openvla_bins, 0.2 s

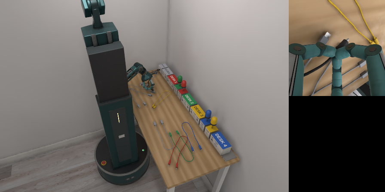R 62 -61 1913, 38 89 27, -37 41 -83, 0, tips 0 -10 137, 5 3 134, -9 5 137. Base. Camera 1287, -4 -74 -67

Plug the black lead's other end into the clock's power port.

123 111 147 135 95 99 30 128 130 125 126 126 123 130 126 123 128 128 128
